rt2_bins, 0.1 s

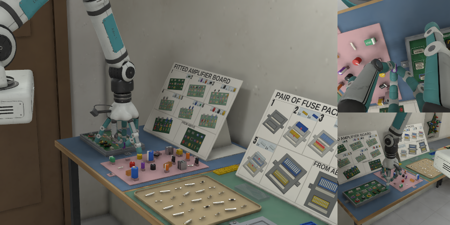R 450 293 51, 0 0 -100, 75 66 0, 6, tips 0 -10 146, 94 -30 144, 7 10 146, -7 9 146, -94 -30 144. Base. Camera 213 -1444 650, 21 94 -27, 98 -22 0

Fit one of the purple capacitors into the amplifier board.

0 124 150 129 128 128 99 255 128 128 128 128 128 128 128 128 128 128 128 128 128 128 128 128 128 128
